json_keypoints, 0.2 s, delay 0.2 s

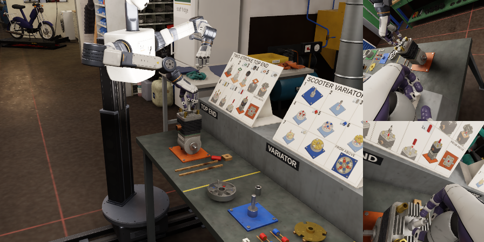R 508 -256 247, -1 -1 -100, 90 43 -1, 12, tips 15 28 124, 15 65 125, 6 44 74, -10 40 66, -21 39 60. L 396 153 322, -1 0 -100, -7 100 0, 15, tips 17 -26 106, 17 -68 107, 7 -43 74, -10 -40 66, -22 -40 59. Base. Camera 1151 -1701 787, -40 84 -36, 91 43 -1
{"right": {"points": [509.1, -254.7, 367.5, 494.0, -262.9, 247.6, 522.7, -249.3, 247.3], "thumb": [15.4, 27.8, 124.4], "index": [15.1, 65.5, 125.0], "middle": [6.4, 43.6, 74.3], "ring": [-9.9, 39.9, 66.4], "little": [-21.0, 39.1, 59.7]}, "left": {"points": [396.9, 153.3, 441.7, 395.0, 170.4, 321.7, 397.5, 135.8, 321.7], "thumb": [16.6, -26.1, 106.3], "index": [17.1, -68.2, 107.3], "middle": [6.5, -43.3, 73.9], "ring": [-9.5, -40.0, 66.1], "little": [-21.6, -39.5, 59.2]}, "base": [0.0, 0.0, 0.000]}

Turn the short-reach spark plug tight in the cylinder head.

{"right": {"points": [509.3, -254.8, 368.2, 501.6, -269.9, 248.4, 516.9, -241.8, 248.1], "thumb": [15.8, 27.4, 124.2], "index": [15.0, 65.1, 125.0], "middle": [6.3, 43.7, 74.5], "ring": [-10.3, 40.2, 65.7], "little": [-20.7, 39.2, 59.8]}, "left": {"points": [397.2, 153.1, 441.7, 395.2, 170.3, 321.7, 397.7, 135.8, 321.7], "thumb": [16.6, -25.9, 106.3], "index": [16.8, -68.2, 107.2], "middle": [6.5, -43.4, 73.7], "ring": [-9.6, -40.1, 66.1], "little": [-21.4, -39.5, 58.8]}, "base": [0.1, 0.0, 0.000]}
